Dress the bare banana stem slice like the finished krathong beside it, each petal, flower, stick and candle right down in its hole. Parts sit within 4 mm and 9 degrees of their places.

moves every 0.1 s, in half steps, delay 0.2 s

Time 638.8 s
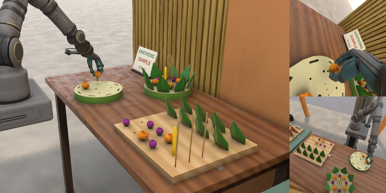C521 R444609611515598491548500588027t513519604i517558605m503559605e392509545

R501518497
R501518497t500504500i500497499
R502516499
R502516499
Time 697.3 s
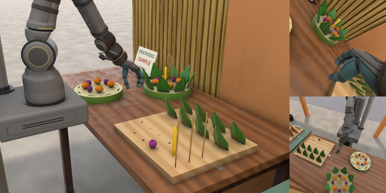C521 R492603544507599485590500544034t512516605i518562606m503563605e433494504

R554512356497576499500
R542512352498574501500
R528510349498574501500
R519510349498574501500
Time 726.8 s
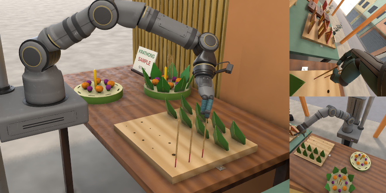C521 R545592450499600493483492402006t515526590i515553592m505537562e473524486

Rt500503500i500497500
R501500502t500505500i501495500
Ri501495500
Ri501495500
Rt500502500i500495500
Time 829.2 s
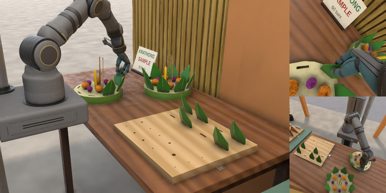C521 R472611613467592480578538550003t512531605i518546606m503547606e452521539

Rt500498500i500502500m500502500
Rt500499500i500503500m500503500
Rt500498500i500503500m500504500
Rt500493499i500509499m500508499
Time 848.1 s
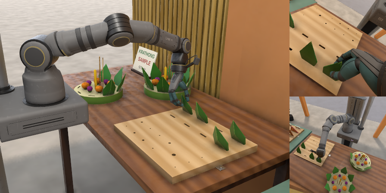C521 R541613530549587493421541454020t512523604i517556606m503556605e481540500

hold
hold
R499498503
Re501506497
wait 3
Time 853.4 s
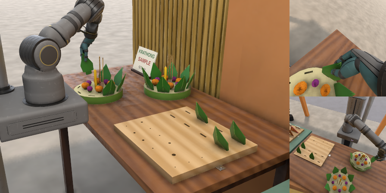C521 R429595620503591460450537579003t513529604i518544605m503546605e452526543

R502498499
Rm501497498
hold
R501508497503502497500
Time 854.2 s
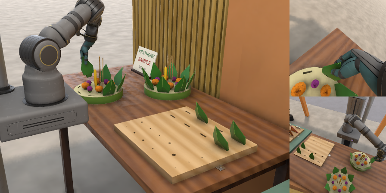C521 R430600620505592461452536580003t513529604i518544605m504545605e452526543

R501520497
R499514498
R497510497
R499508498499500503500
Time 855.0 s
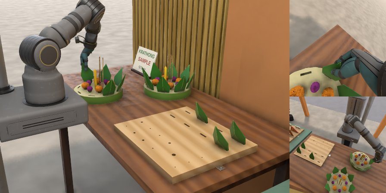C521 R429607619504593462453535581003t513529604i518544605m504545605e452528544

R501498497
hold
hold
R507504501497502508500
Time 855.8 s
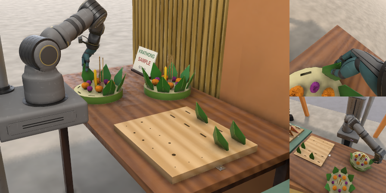C521 R430608620498591459451535580003t513529604i518544605m504545605e454533545

hold
hold
hold
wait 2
R501498497
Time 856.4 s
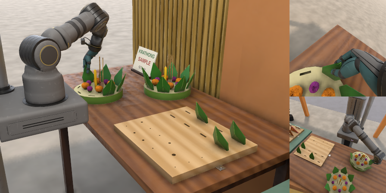C521 R431610620495590457450535579003t513529604i518544605m504545605e454535546

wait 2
Rt501506498i499496498m500499499
Rt500502500i500499500m500499500
Rt500499500i500501500m500501500
Rt500498500i500501500m500501500
Rt500498500i500502500m500502500
Rt500498500i500503500m500503500
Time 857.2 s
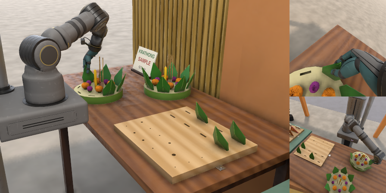C521 R431610620495590457450535579004t513529604i518545606m504546605e454535546

Rt500495500i500507500m500507500
Ri500509500m500508500
Rt500497500
hold
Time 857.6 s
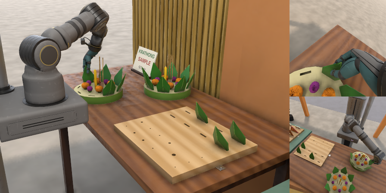C521 R431610620495590457450535579009t513527604i518547605m504548605e454535546

R502498499
R502486504
R503472512
R504452520
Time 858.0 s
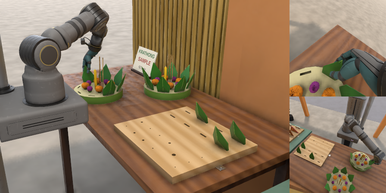C521 R431610620495590457450535579020t513523604i518556605m504556605e454535546

R504438524
R505424522
R502414514
R503408507
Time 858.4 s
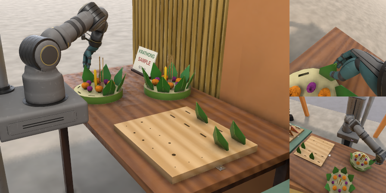C521 R431605623495590457450535579020t513523604i518556605m504556605e452535548

R501406502
R502410499
R501418497
R501432497
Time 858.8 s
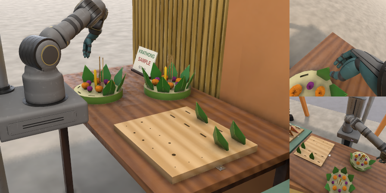C521 R432588626495590457450535579020t513523604i518556605m504556605e449531548

R501446497
R499468498
R502484499
hold
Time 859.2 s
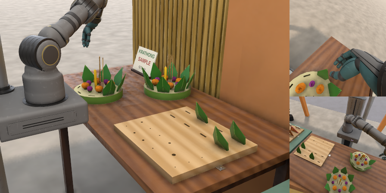C521 R432577626495590457450535579020t513523604i518556605m504556605e446528548

hold
R501500497
hold
hold
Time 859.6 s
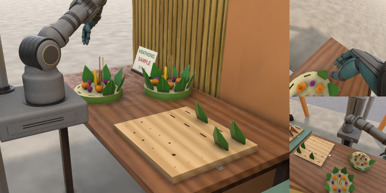C521 R432574626495590457450535579020t513523604i518556605m504556605e445528548

B500499500
B499492500
B498480500
B497464500
B495451500
B494441500
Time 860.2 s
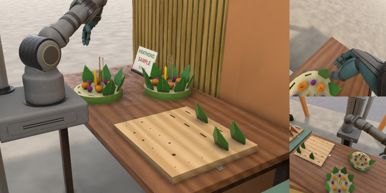C521 R432574625495590457450536579020t513523604i518556605m504556605e447528545

B494437500
B494436500
B494439501
B495447501
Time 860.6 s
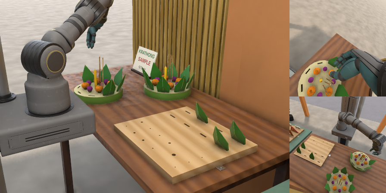C521 R441574606495590457450535579020t513523604i518556605m504556605e456527525

B497458500
B498472500
hold
hold
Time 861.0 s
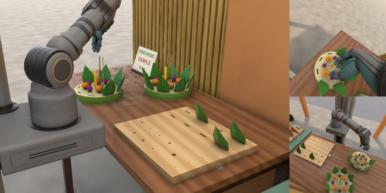C521 R451574582495590457450535579020t513523604i518556605m504556605e465528505

hold
hold
hold
hold
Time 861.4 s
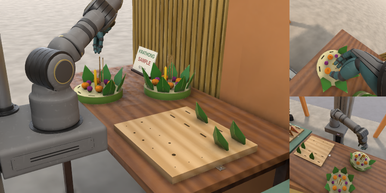C521 R452574581495590457450535579020t513523604i518556605m504556605e466528503

hold
R508488492
R516478482500502500500
R536476463503504501500
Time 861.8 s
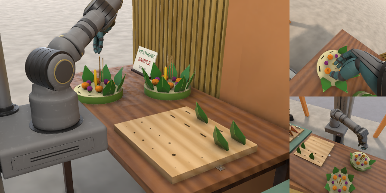C521 R452574580495590457450535579020t513523604i518556605m504556605e466528503

R558484441505510502500
R585500419510518502500
R605512404514530503500
R618522398520540502500
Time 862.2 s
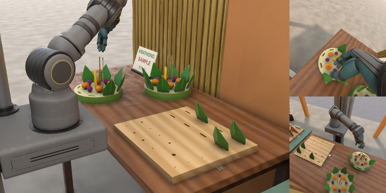C521 R457571575494591458452534581020t513523604i518556605m504556605e471522496

R624526398524548501500
R627528399525552498500e512454365
R629528398526554495500e501464374
R626528397526554495500
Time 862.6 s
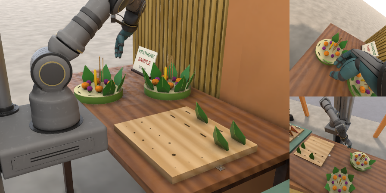C521 R479575557485595474474522594020t513523604i518556605m504556605e479511473

R623526394526554494500
R618528389524554490500
R612528384525556487500
R605528378524556485500
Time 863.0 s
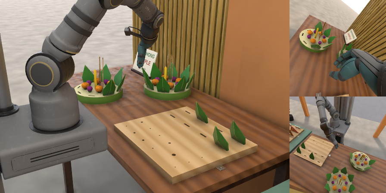C521 R500580540483598495507506600020t513523604i518556605m504556605e478505452

R596528373522556484500
R589528367518554481500
R582528364517554480500
R576528360517554478500
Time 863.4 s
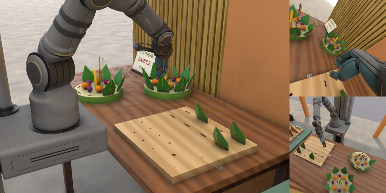C521 R518585519493599514539490592020t513523604i518556605m504556605e473504435

R571528359517554478500
R567528361514552477500
R567528361511552476500
R570530362508548477500
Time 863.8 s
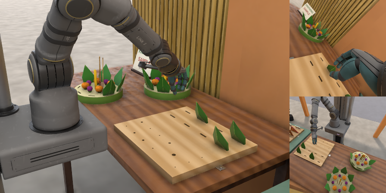C521 R530589498509597523561477576020t513523604i518556605m504556605e467508419

R572532368505542481500
R575536384503530486500
R573542404501520491500
R564556441500510496500
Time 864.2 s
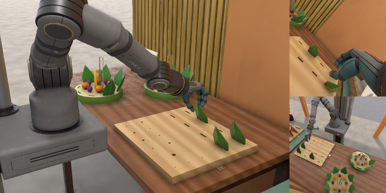C521 R544595471531592522577462551020t513523604i518556605m504556605e461516405

R552568474
R539570499
R528562510
R518548512
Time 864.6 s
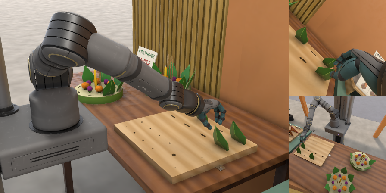C521 R555605461535591521579459546020t513523604i518556605m504556605e465528399

R513536510
R507520506
R503508503
hold
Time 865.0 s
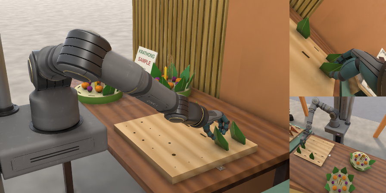C521 R558613463535591521579459546020t513523604i518556605m504556605e472536399

hold
hold
hold
R502500504
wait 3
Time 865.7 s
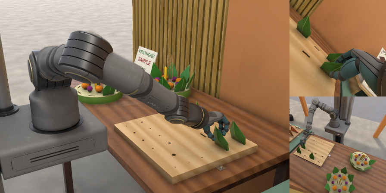C521 R559614463535591521579459546020t513523604i518556605m504556605e473537399

Rt500503500i499497500m500497500
Rt500506500i499494500m500495500
hold
Rt500505500i500494500m500495500
Rt500504500i500494500m500495500
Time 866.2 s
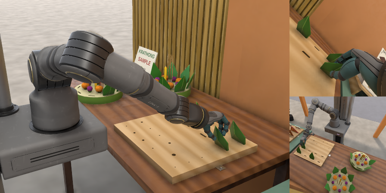C521 R559614463535591521579459546016t513525605i518553606m504554605e473536399

Rt500504500i500494500m500495500
Rt500499500i500499500m500495500
Rt500504498i500496498m500499499
Rt501509497i500494497m500499498
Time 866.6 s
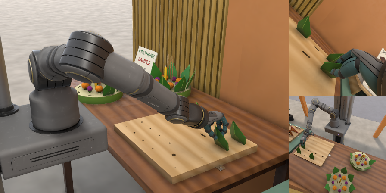C521 R559614463535591521579459546007t513529605i517548606m504549606e473536399

Rt501511497
R500496500t500509497m500498499
R500480500
R499460503
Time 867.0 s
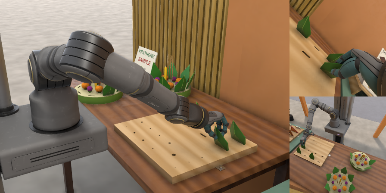C521 R559614463535591521579459546005t513530604i518547605m504548605e473536399

R493442509t500508498
R481434523
R461444551500496500500
R443460580500492500500
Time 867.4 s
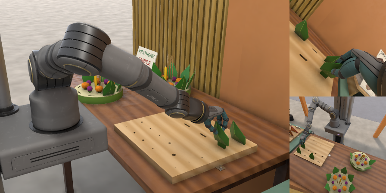C521 R559610463535591521579459546005t513530604i518547605m504548605e471532400

R434478610501486502500e514460539
R434488627502482504500
R438494641503476503500
R442494646503474503500
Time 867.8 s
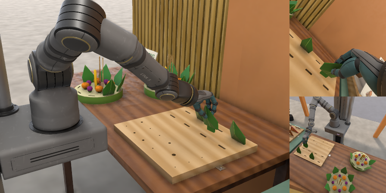C521 R550600475534591522577459549005t512530604i518547605m504548605e470521406

R445494647503472503500
R444492645502472504500
R440494642502472504500e546494578
R433494639502472504500e542498580
